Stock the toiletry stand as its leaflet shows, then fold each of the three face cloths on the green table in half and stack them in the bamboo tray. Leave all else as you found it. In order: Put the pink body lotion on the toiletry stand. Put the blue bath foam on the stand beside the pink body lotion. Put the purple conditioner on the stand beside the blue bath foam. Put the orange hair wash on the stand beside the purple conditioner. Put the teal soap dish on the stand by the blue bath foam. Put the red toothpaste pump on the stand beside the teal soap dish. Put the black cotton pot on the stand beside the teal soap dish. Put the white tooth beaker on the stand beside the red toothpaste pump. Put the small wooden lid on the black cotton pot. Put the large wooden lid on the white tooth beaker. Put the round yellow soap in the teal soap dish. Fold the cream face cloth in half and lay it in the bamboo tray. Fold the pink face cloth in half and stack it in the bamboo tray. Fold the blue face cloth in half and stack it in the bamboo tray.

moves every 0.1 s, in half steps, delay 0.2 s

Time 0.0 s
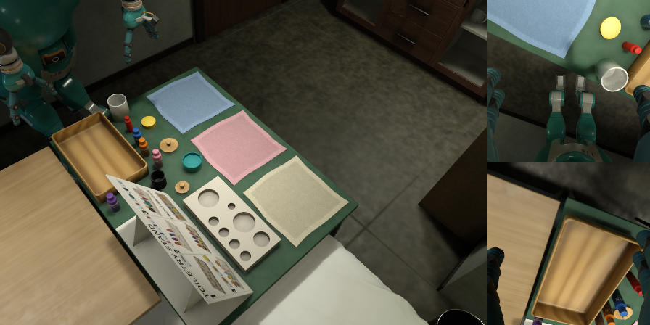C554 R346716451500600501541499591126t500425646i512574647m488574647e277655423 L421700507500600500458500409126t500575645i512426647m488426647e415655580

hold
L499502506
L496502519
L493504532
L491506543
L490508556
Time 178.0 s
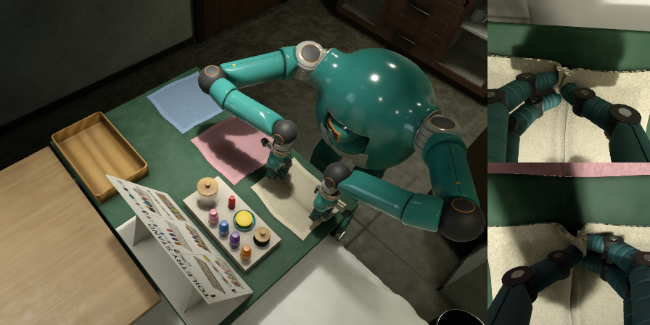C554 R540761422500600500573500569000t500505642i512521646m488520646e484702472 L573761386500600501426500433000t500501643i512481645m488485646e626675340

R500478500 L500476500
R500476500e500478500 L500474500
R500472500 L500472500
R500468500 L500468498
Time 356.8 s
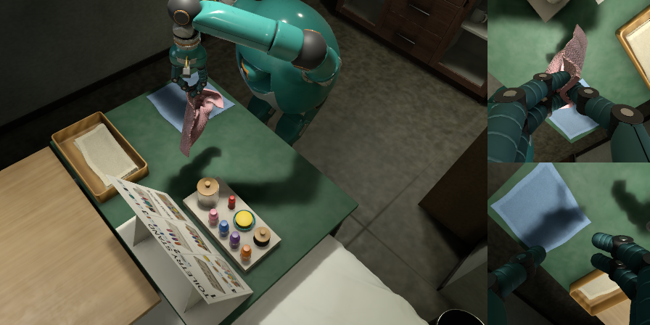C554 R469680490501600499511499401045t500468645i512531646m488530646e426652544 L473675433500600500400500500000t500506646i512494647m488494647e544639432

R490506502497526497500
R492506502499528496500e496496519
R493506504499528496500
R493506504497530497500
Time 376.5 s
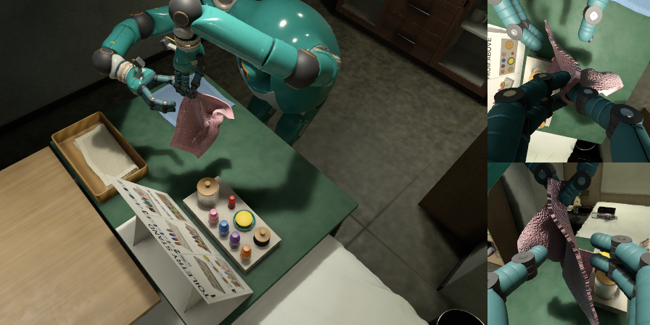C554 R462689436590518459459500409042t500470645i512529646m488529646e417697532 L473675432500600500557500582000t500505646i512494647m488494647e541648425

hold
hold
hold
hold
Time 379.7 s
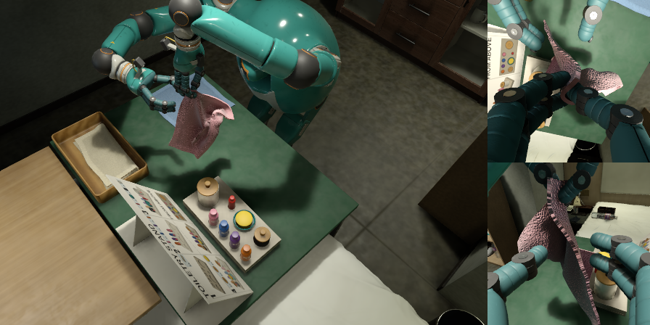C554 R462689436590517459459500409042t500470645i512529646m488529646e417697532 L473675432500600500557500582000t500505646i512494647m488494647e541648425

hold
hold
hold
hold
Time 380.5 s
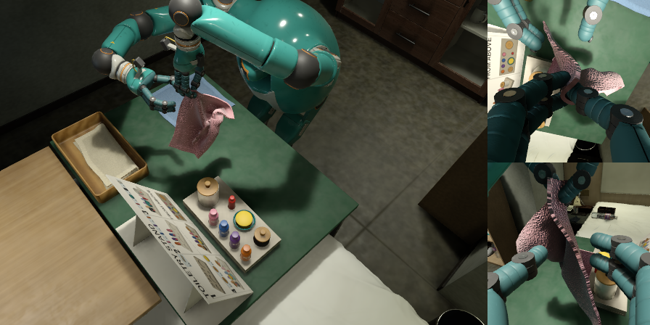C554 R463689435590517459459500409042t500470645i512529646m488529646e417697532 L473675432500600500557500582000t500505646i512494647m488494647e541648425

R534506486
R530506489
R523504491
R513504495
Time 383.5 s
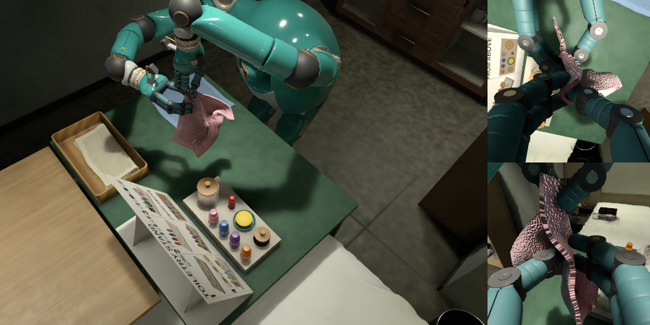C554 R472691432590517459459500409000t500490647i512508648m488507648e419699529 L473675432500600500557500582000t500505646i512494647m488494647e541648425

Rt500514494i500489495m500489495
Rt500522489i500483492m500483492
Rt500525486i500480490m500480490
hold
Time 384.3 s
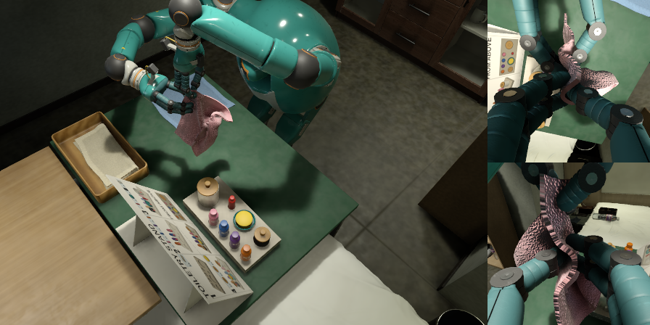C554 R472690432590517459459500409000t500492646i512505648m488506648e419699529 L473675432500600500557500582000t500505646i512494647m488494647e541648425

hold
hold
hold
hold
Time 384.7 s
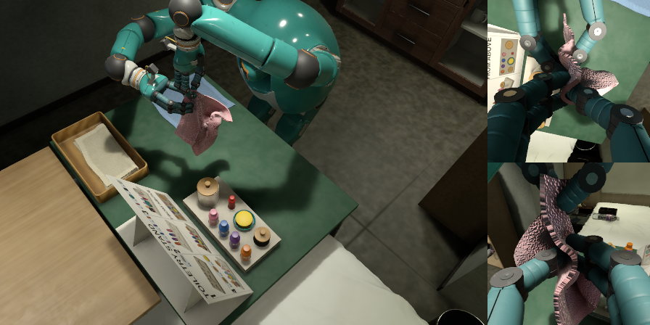C554 R472690432590517459459500409000t500492646i512505648m488506648e419699529 L473675432500600500557500582000t500505646i512494647m488494647e541648425

hold
hold
hold
hold
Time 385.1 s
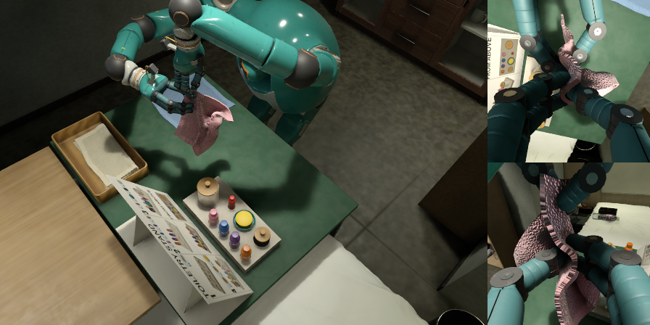C554 R472690432590517459459500409000t500492646i512505648m488506648e419699529 L473675432500600500557500582000t500505646i512494647m488494647e541648425

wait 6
Lt500479488i500518491m500516492
Lt500491493i500507495m500505495
Lt500510499i500491499m500490499
Lt500520500i500482499m500481500
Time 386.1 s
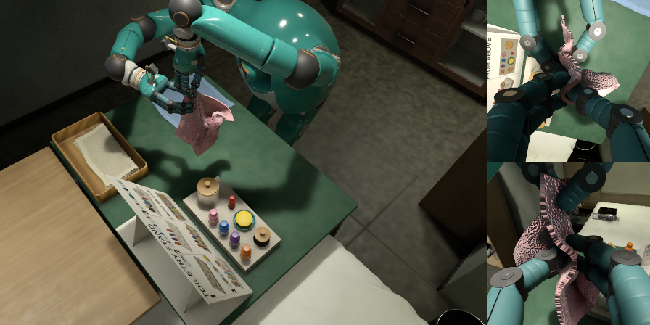C554 R472691432590517459459500409000t500492646i512505648m488506648e419699529 L473675432500600500557500582000t500505646i512494647m488494647e541648425

Lt500522501i500480500m500481501
Lt500515501i500486501m500487501
Lt500505500i500495500m500495500
hold
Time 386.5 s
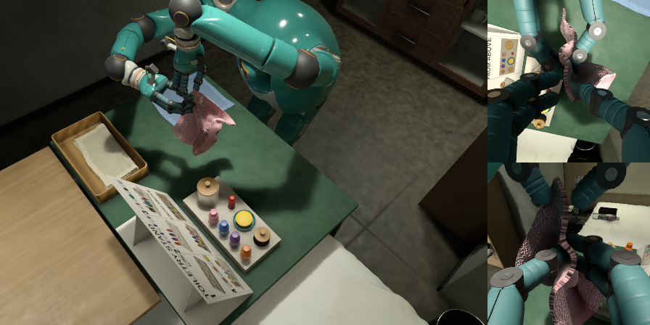C554 R472691432590518459459500409000t500492646i512505647m488506648e419699529 L473675432500600500557500582030t500524646i512477646m488477647e541648425

hold
hold
hold
hold
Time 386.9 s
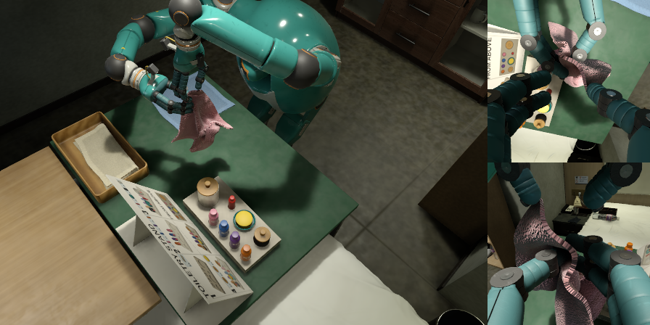C554 R472691432590517459459500409000t500492646i512505647m488506648e419699529 L473675432500600500557500582035t500527646i512475646m488475647e541648425

hold
hold
L500496500
L502486498500498500500
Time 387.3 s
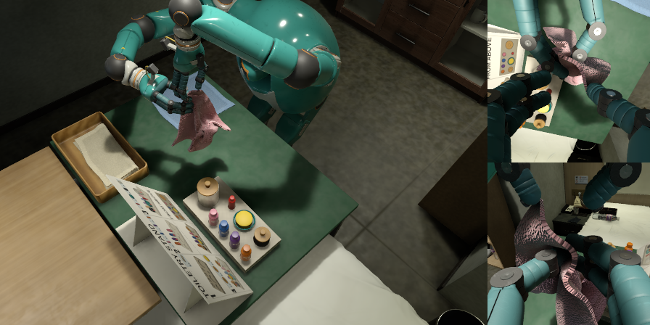C554 R472691432590517459459500409000t500492646i512505647m488506648e419699529 L473675432500600500557500582034t500527646i512475646m488475647e541648425

L505474495500494500500
L508470492500490500500
L510474490502484502500
L509486486505478503500
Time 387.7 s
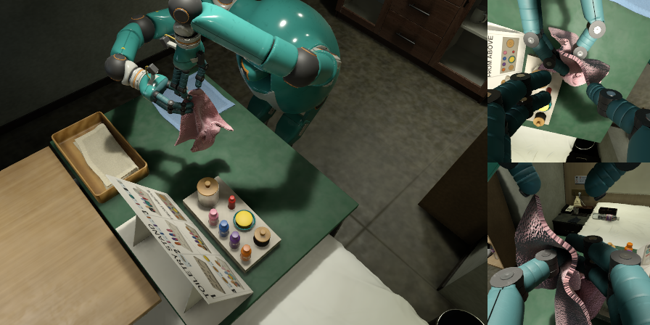C554 R472691432590517459459500409000t500492646i512505647m488506648e419699529 L474671432500600500555500584034t500527646i512475646m488475647e541646426

L511498483507474503500
L509506486507474503500
L509508486507474503500
L509506486507474503500
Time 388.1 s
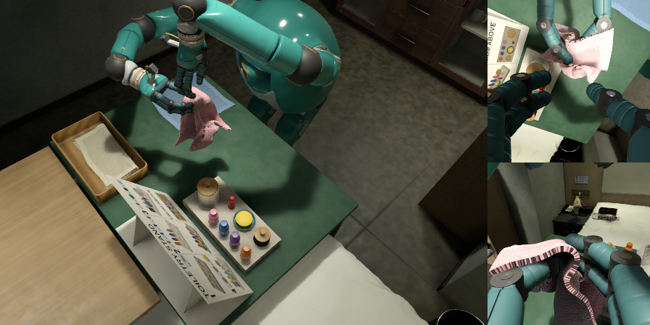C554 R472691432590517459459500409000t500492646i512505647m488506648e419699529 L476669429498600504540497592034t500527646i512475646m488475647e544647425

L509504486507474503500
L509504486507474503500
L511506485507472503500
L511506485507472503500
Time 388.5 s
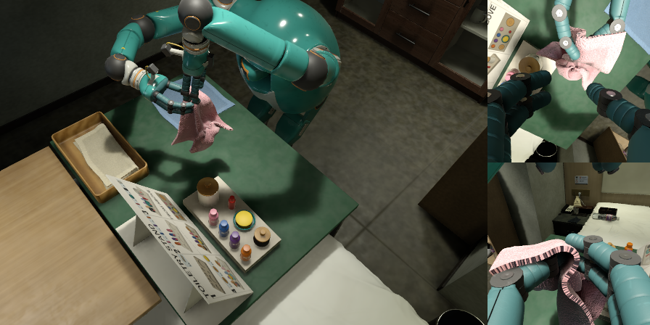C554 R472691432590517459459500409000t500492646i512505647m488506648e419699529 L478670426495600508522493597034t500527646i512475646m488475647e547648422

L509506486506474501500e521498495
L509504486506474501500e521498495
L509504486505474503500
L508508488507474503500
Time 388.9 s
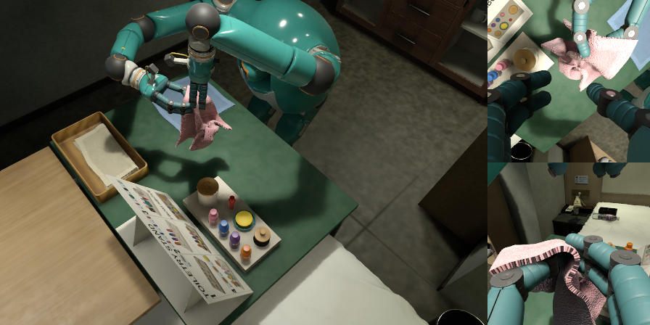C554 R472690432590517459459500409000t500492646i512505647m488506648e419698529 L480672423492599511502489599034t500527646i512475646m488475647e552648420

L506510488508474500500
L506514490508474500500
L504516491510474500500
L503516493510476500500
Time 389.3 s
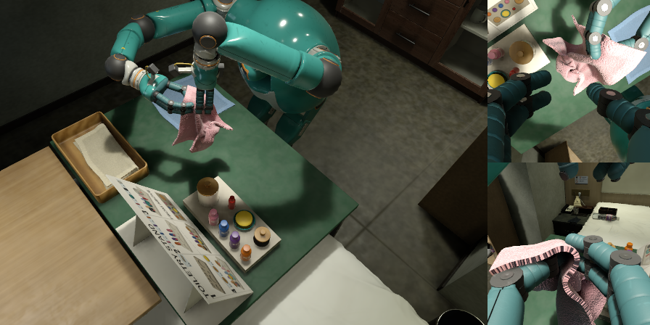C554 R472691432590517459459500409000t500492646i512505647m488506648e419699529 L481673420488598514483484597034t500527646i512475646m488475647e555650418

L503516493510476498500
L504516491510474498500
L504516491510474500500
L503516493510474500500
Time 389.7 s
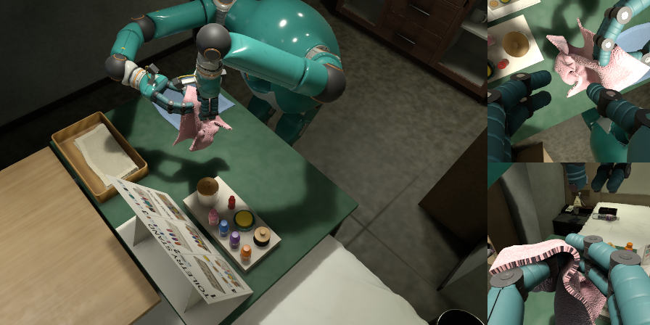C554 R472691432590517459459500409000t500492646i512505647m488506648e419699529 L482677419486597519465477591034t500527646i512475646m488475647e558652416

L503516493510474500500
L503518493510476498500
L505518493510476498500
L505516493510474500500
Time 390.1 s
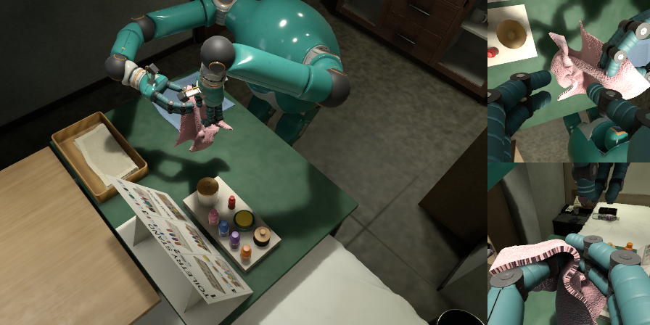C554 R472691432590517459459500409000t500492646i512505647m488506648e419699529 L482680417482596523448471580034t500527646i512475646m488475647e561654414

L503514493510474500500e520504498
L504516491510474500500e518500498
L503516493510476500500e518506496
L503516493510476500500
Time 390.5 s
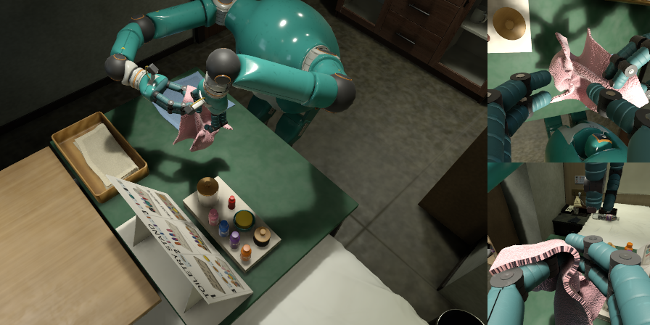C554 R472691432590517459459500409000t500492646i512505647m488506648e419699529 L483684416479594527433466566034t500527646i512475646m488475647e565655413

L503516493510478498500
L503512495508480498500
L503510495506484499500
L501508496504488499500
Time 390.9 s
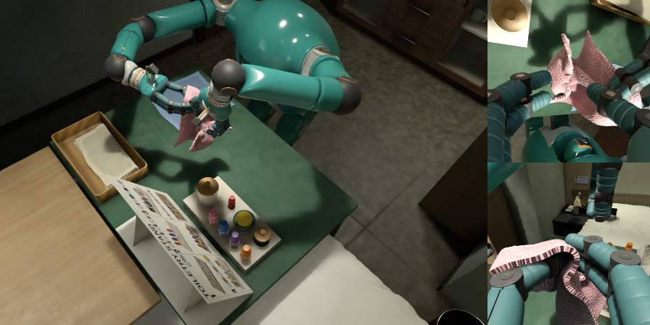C554 R472691432590517459459500409000t500492646i512505647m488506648e419699529 L483687414475592529423462551034t500527646i512475646m488475647e568657412

L502506498504492499500
hold
hold
hold
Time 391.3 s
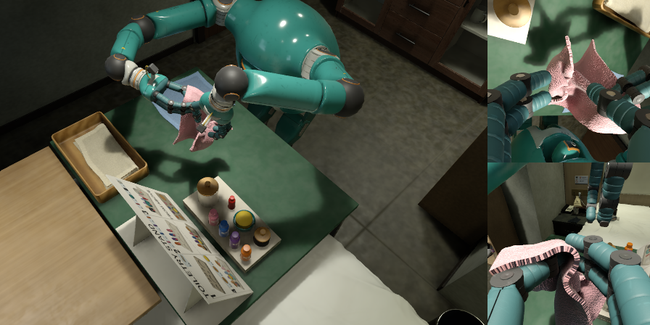C554 R472691432590517459459500409000t500492646i512505647m488506648e419699529 L484689414473591530419462544034t500527646i512475646m488475647e569658412

hold
hold
hold
hold
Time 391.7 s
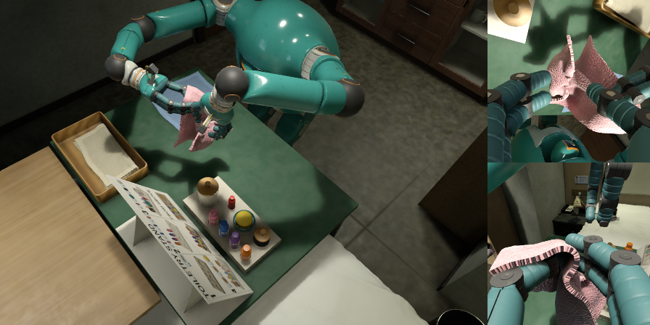C554 R472691432590517459459500409000t500492646i512505647m488506648e419699529 L484689414473591530419461544034t500527646i512475646m488475647e569658412

hold
hold
hold
hold
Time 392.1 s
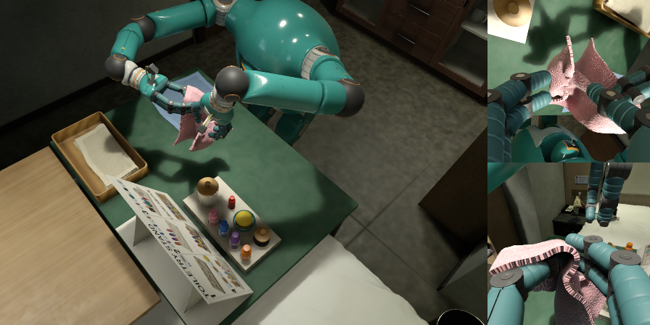C554 R472691432590517459459500409000t500492646i512505647m488506648e419699529 L484688414473591530419461544034t500527646i512475646m488475647e569658412

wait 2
L496508499503498497500t500499500
L490518500507496494500t500494498i500504499m500504499
L485528499509492494500t500498500i500502500m500502500
L483532498512490491500t500493498i500505499m500506499
L481536496514490489500t500501501i500499501m500499501
L479540497514490489500i500499501m500500501
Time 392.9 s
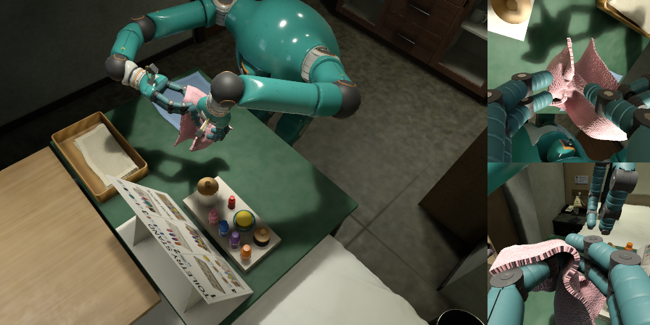C554 R472691432590517459459500409000t500492646i512505647m488506648e419699529 L482693414475591534416463538029t500523645i512477646m488477646e566660411

L479542499514490489500
L480544501514490489500
L481550508510492491500
L482554519507494494500e489512496
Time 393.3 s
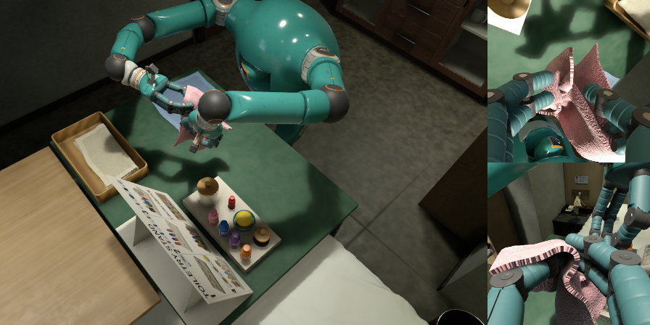C554 R472691432590518459459500409000t500492646i512505647m488506648e419699529 L477701413481589542410467528029t500524646i512477647m488477647e559664410

L484550522
L488544521
L492536518
L494524512
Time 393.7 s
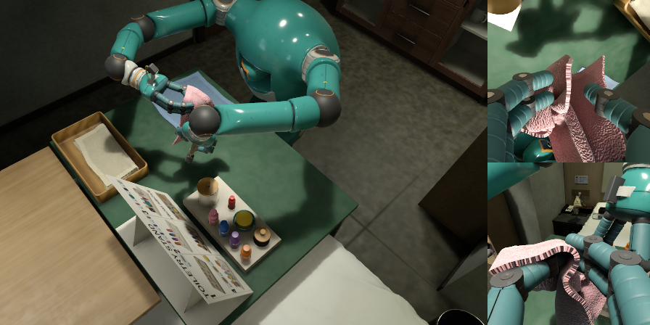C554 R472690432590517459459500409000t500492646i512505647m488506648e419699529 L474712417482588545408469523030t500524646i512477647m488477647e557667409

L497512507
hold
hold
hold
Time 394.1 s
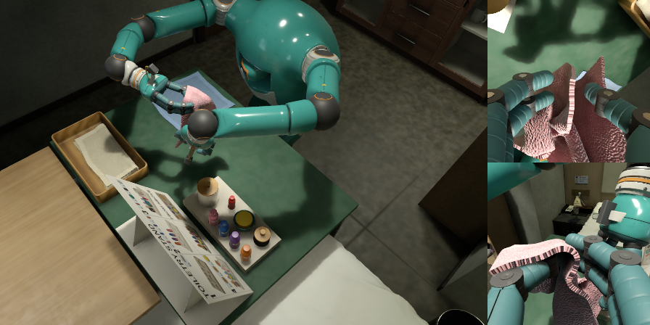C554 R472691432590517459459500409000t500492646i512505647m488506648e419699529 L473717420482588545408469523030t500524646i512477647m488477647e557668409

hold
hold
hold
hold
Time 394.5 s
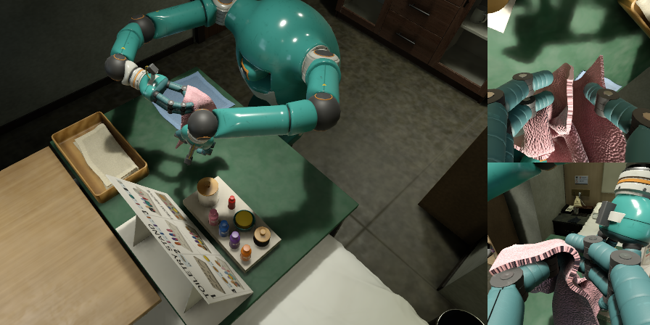C554 R472691432590517459459500409000t500492646i512505647m488506648e419699529 L473716420482588545408469523030t500524646i512477647m488477647e557668409

hold
hold
hold
hold
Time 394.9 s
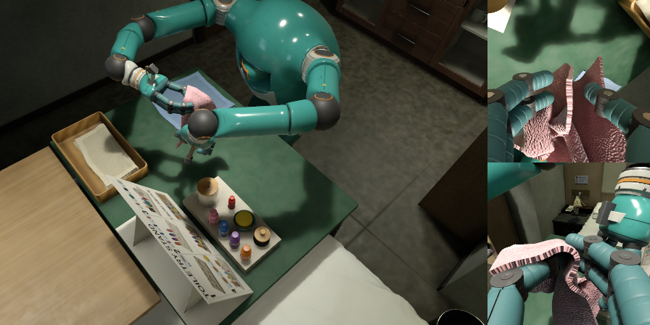C554 R472691432590517459459500409000t500492646i512505647m488506648e419699529 L473716420482588545408469523030t500524646i512477647m488477647e557668409

hold
hold
Lt500495500i500506500m500506500
hold
Lt500495500i500506500m500506500
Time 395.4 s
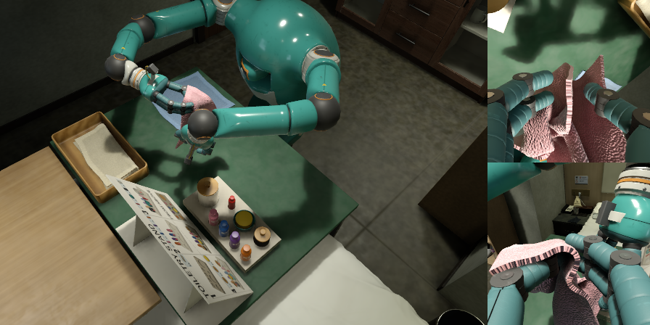C554 R472691432590517459459500409000t500492646i512505647m488506648e419699529 L473716420482588545408469523029t500524646i512477647m488478647e557668409

Lt500495500i500506500m500506500
Lt500495500i500506500m500506500
Lt500495500i500506500m500506500
Lt500495500i500506500m500507500
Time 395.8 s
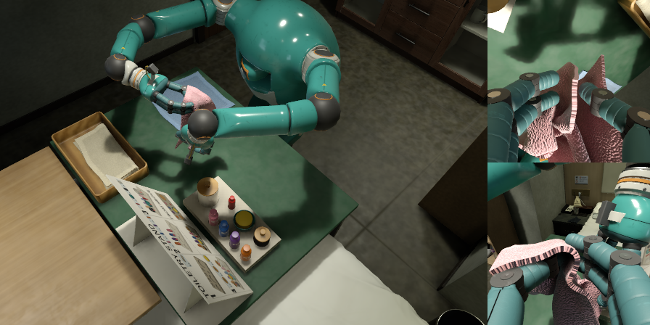C554 R472691432590517459459500409000t500492646i512505647m488506648e419699529 L473716420482588545408469523015t500517646i512484647m488485647e557668409

Lt500495500i500506500m500507500
Lt500495500i500506500m500507500
Lt500495500i500506499m500507499
Lt500494499i500507499m500507499
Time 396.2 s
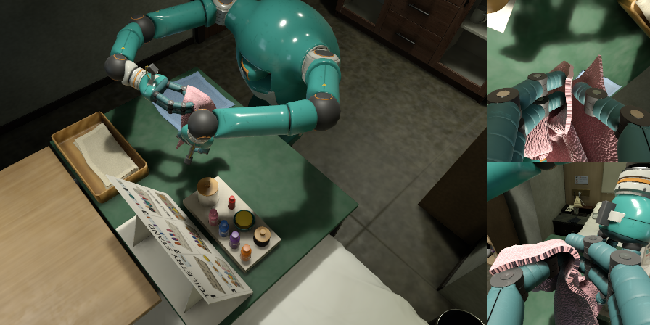C554 R472691432590517459459500409000t500492646i512505647m488506648e419699529 L473716420482588545408469523002t500511646i512491647m488492647e557668409

Lt500497499i500507499
Lt500496499i500503499m500505498
Lt500488495i500508496m500510495
Lt500480491i500514493m500516492
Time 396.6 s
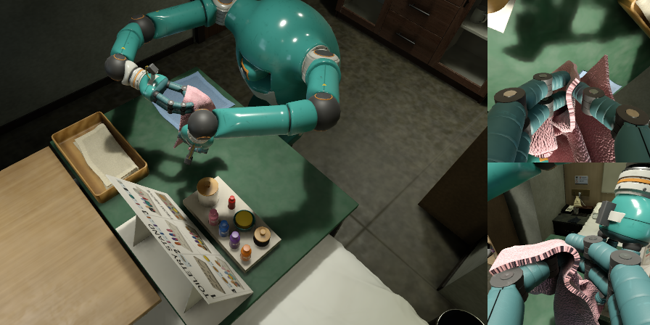C554 R472691432590517459459500409000t500492646i512505647m488506648e419699529 L473716420482588545408469523000t500512647i512494648m488494649e557668409

Lt500475486i500519490m500521489
hold
hold
hold
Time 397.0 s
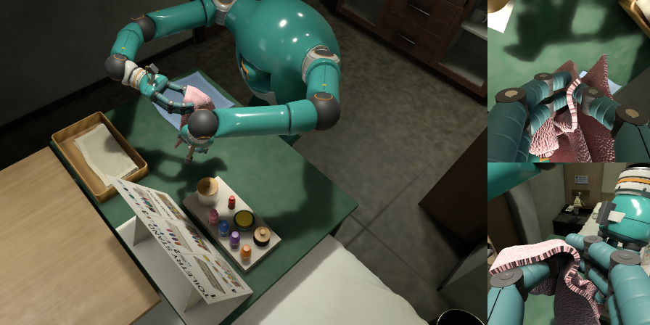C554 R472691432590517459459500409000t500492646i512505647m488506648e419699529 L473716420482588545408469523000t500510647i512495647m488495648e557668409

hold
hold
hold
hold
